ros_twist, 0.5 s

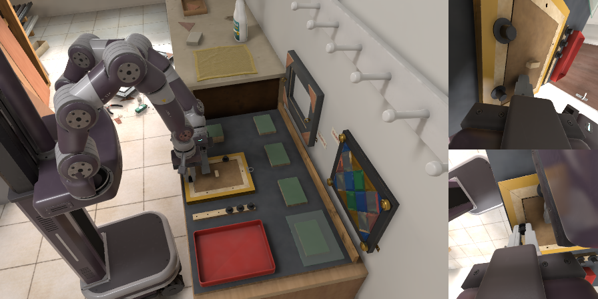R 353 -160 53, -1 -1 -100, 99 -16 -1, 13. L 415 -146 47, -7 -70 -71, -8 -70 71, 0. Base. Camera 264 -912 923, 20 68 -71, 94 -33 -5

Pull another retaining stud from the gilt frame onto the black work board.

right_twist: {linear: {x: 0.010, y: -0.029, z: 0.068}, angular: {x: 0.00, y: 0.00, z: 0.00}}
right_gripper: {position: 0.000}
left_twist: {linear: {x: 0.000, y: 0.000, z: 0.000}, angular: {x: 0.00, y: 0.00, z: 0.00}}
left_gripper: {position: 0.000}
cmd_vel: {linear: {x: 0.000, y: 0.000}, angular: {z: 0.000}}
